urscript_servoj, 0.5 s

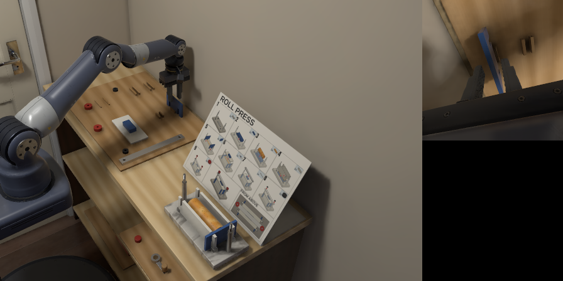R joints -12 72 29 0 79 105, 708 139 78, 0 0 -100, -100 4 0, 30. Torso joints 563. Base. Camera -165 -1126 1122, 50 59 -63, 78 -62 4
servoj([-0.2108, 1.2626, 0.5022, -0.0025, 1.3767, 1.8250])
rq_move(186)
set_torso([0.563])
set_base([0.000, 0.000, 0.0000])

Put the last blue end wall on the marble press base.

servoj([-0.2095, 1.2580, 0.5120, 0.0014, 1.3647, 1.8230])
rq_move(255)
